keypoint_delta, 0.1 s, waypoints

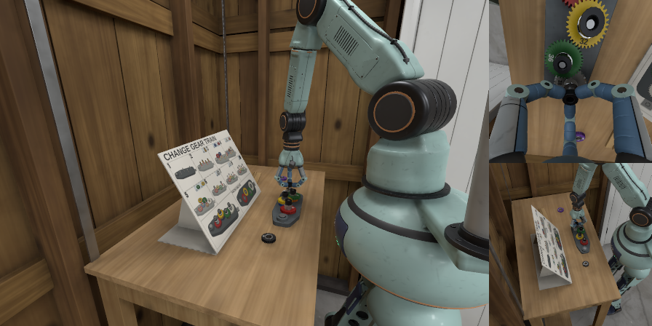R 171 349 830, 0 100 0, -79 0 62, 18, tips 0 -17 131, 15 8 131, -15 8 132. Base. Camera 404, -1 29 96, 100 2 0

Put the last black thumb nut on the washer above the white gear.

R499505500488500511512500492t500503498i496497497m504498497 B500500500
